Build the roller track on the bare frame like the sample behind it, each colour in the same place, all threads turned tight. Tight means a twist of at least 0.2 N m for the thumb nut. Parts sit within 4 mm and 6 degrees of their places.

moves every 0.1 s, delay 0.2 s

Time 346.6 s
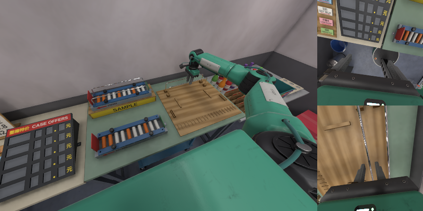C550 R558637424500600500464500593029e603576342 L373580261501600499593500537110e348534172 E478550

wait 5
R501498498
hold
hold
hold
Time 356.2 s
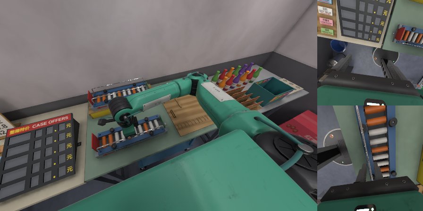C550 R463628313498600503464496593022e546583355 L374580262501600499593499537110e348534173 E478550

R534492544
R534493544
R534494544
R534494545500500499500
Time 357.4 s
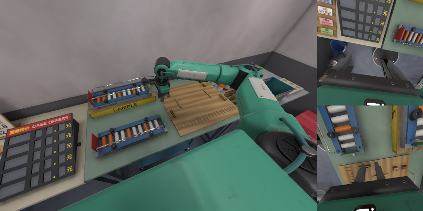C550 R503622369499600501464498593028e595572348 L373580262501600499593500537110e348534172 E478550

R523500529e509494496
R519500524
R519500525
R523501531
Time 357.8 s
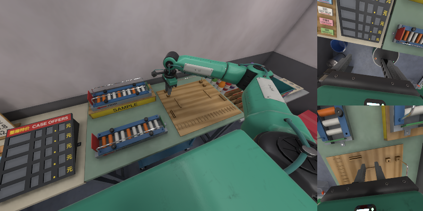C550 R514622383499600501464498593028e600571345 L373581261501600499593500537110e348534172 E478550

R529501538
R533502543
R534503545
R533504545500500499500
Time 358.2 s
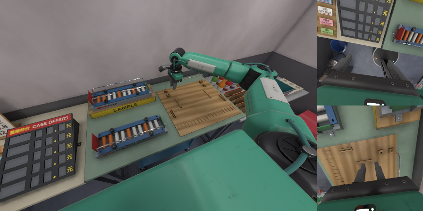C550 R525623398499600501464498593028e602570344 L373581262501600499593500537110e348534172 E478550

R533505545
R532505544
R533506545
R532506543
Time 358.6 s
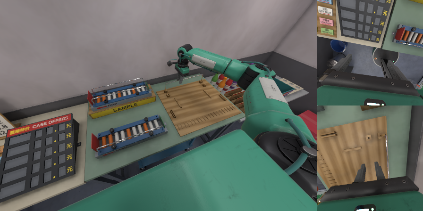C550 R539626417499600500464500593028e600570345 L373581261501600499593500537110e348534172 E478550

R529506540500500500500
R523504532
R515503521
R509501511
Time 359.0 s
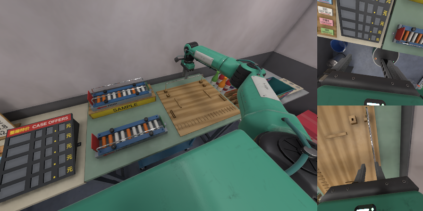C550 R551629434499600499464500593028e591571349 L373580261501600499593500537110e348534172 E478550

hold
hold
R500499499
hold
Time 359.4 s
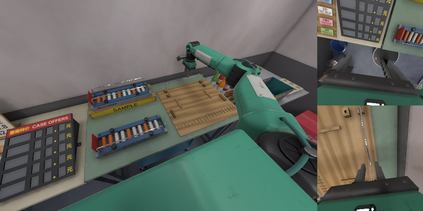C550 R554629437499600500464500593028e589571350 L373580261501600499593500537110e348534172 E478550

R500502499
R500506499
R500512499
R500516499501500499500
R500517499
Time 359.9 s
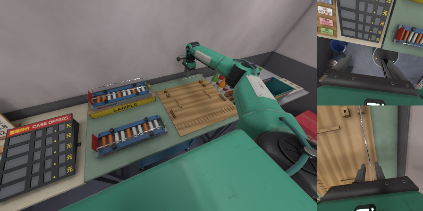C550 R554631437499600500464500593028e589572350 L373581261501600499593500537110e348534172 E478550

R500514498
R500509498
R500503499
hold
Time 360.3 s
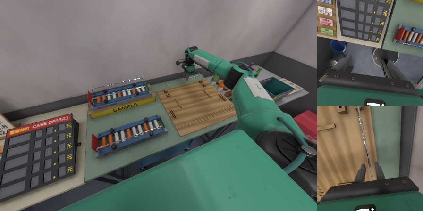C550 R554638437500600501464499593028e588574350 L373580261501600499593500537110e348534172 E478550

hold
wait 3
R499498499
hold
hold
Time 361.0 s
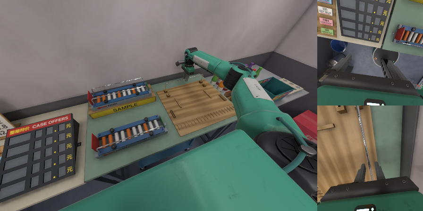C550 R553638437500600501464499593028e588574350 L373580261501600499593500537110e348534172 E478550

hold
R501499498500500500472
hold
hold
R500499499
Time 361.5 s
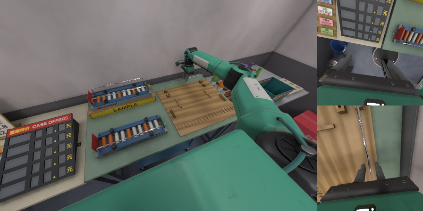C550 R553638437500600501464499593028e588574350 L373581261501600499593500537110e348534172 E478550

hold
hold
hold
hold
hold
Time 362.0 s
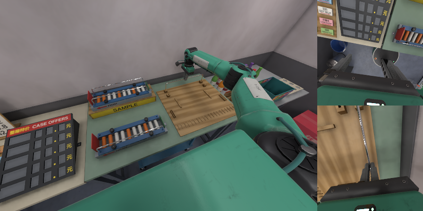C550 R553638437500600501464499593005e588574350 L373581261501600499593500537110e348534172 E478550

hold
R500496499
R501489499
R500478498
R498466496
R491461488500500501500
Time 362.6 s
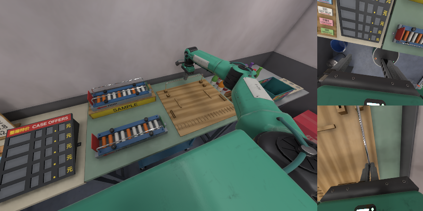C550 R553636437500600501464499593005e589573350 L373580261501600499593500537110e348534172 E478550

R480462478
R471468469
R467472465
R465477462
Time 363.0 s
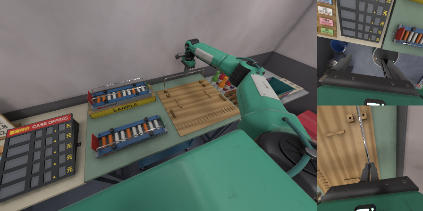C550 R547621431500600501464499593005e594567348 L373580261501600499593500537110e348534172 E478550

R463480461
R461486460e500495500
R460493459
R460500459
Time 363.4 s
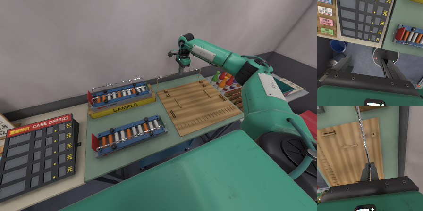C550 R532612416500600502464498593005e597565347 L373580261501600499593500537110e348534172 E478550

R461505459500500501500
R465507463
R472505469
R477503475500500500500
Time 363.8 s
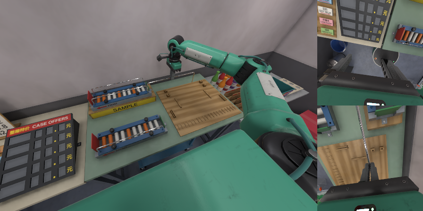C550 R516612399499600502464498593005e594567349 L373580261501600499593500537110e348534172 E478550

R479502478
R476502475
R470502468
R464503462
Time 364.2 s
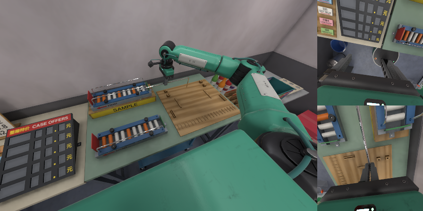C550 R505614389499600502464498593005e590568350 L373580261501600499593500537110e348534172 E478550

R462504460
R461504459500500501500
R461503459e469503508
R462503460
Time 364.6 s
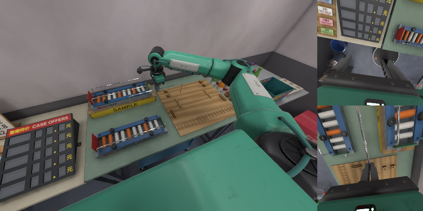C550 R490616373500600502464498593005e580571354 L373580261501600499593500537110e348534172 E478550

R462503460501499500500
R462504459
R461504459
R462505460500500501500
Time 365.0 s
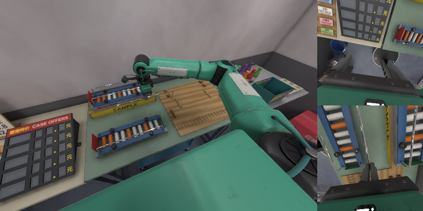C550 R473618356499600503463497593005e564572356 L373580261501600499593500537110e348534172 E478550

R463505460
R468507465
R475512473
R485515483
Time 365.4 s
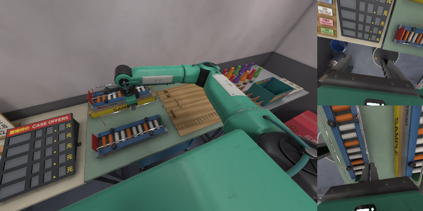C550 R457620340499600503464496593005e547575356 L373580261501600499593500537110e348534172 E478550

R495516492
R500511498
hold
hold
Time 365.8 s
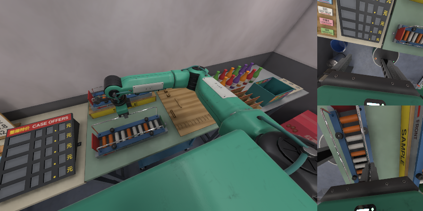C550 R451627334499600503464497593005e542578355 L374580261501600499593500537110e348534173 E478550

hold
R502502499502500500500
R502504500
R502503499502500500500
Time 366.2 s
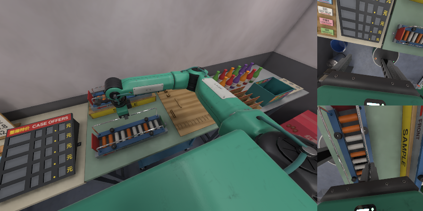C550 R451627334499600503464496593005e542579355 L374580261501600499593500537110e348534173 E478550

hold
R501499499
R501499500
hold
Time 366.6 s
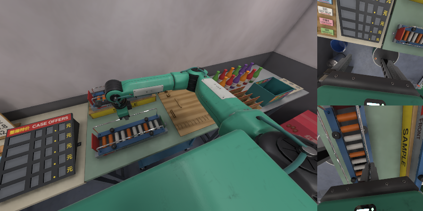C550 R451629334499600506464494593005e542579355 L374580261501600499593500537110e348534173 E478550

hold
R502499500
R503499500
hold
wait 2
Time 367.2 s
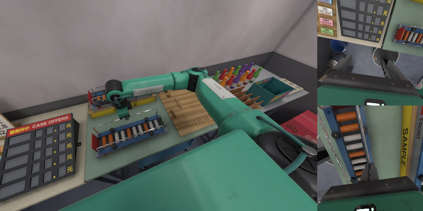C550 R451629334499600506464494593005e542579355 L374580261501600499593500537110e348534173 E478550

R500499499499500500500
hold
R500502499
R501505499
R501507499
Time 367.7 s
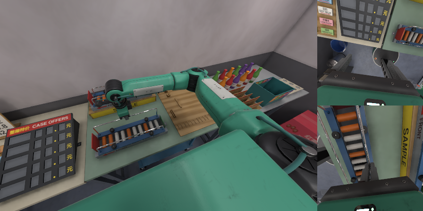C550 R451629334499600505464495593005e542579355 L374580261501600499593500537110e348534173 E478550

R502507499
R501504499
hold
hold
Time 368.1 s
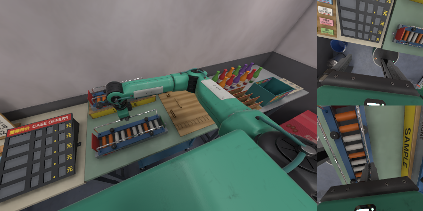C550 R451632334499600505464495593005e542581355 L374580261501600499593500537110e348534173 E478550

hold
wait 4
R501504499
R501510499
R501513499
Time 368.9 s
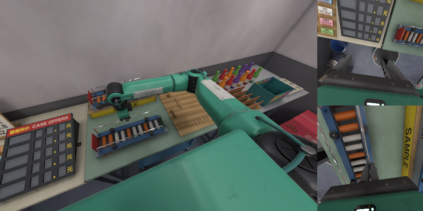C550 R451633334499600505464495593005e542581355 L373580261501600499593500537110e348534173 E478550

R501512499
hold
R501501499
hold
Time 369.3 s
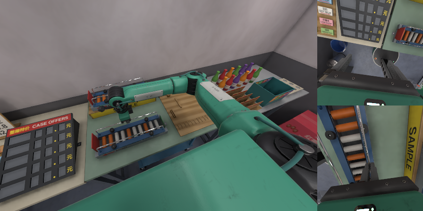C550 R451638334499600505464495593005e542584354 L373580261501600499593500537110e348534172 E478550

hold
R501499500500500500517
hold
hold
hold
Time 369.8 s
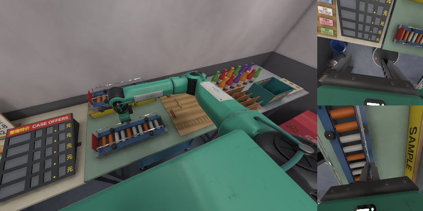C550 R451638334499600505464495593022e542584354 L373580261501600499593500537110e348534173 E478550

R502496500
R502490500
R501479500500500501503
R501466500
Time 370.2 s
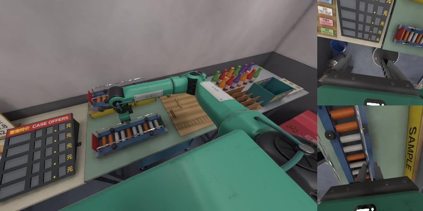C550 R451637334499600505464495593022e542583354 L374580261501600499593500537110e348534173 E478550

R502457500499500500515
R502454500
R501455499500500500515
R501455498
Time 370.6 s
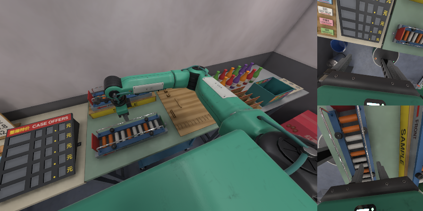C550 R451620334499600504464496593040e541575356 L374580261501600499593500537110e348534173 E478550

R502461499500500500505e496476502
R502473500e498471502
R501485500e501476502
hold
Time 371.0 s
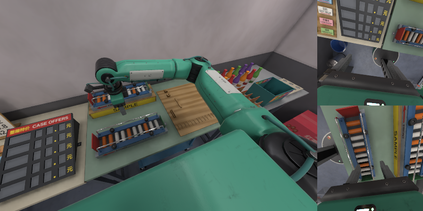C550 R451605334498600504464495593060e541564357 L374580262501600499593500537110e348534173 E478550

hold
hold
R502499499
hold
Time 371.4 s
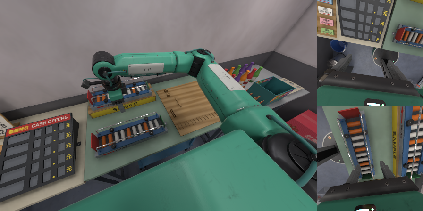C550 R451602334498600504464495593060e541560357 L373579262501600499593500537110e348533173 E478550

hold
hold
hold
hold
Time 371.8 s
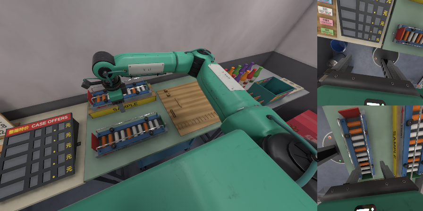C550 R451602334499600504464496593060e541560357 L373579261501600499593500537110e348533173 E478550

hold
hold
hold
hold
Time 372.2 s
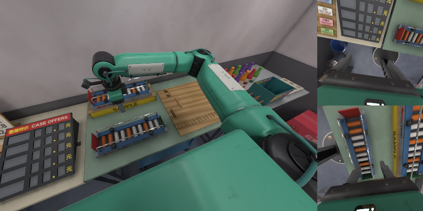C550 R451602334499600504464496593060e541560357 L374579261501600499593500537110e348533173 E478550

done
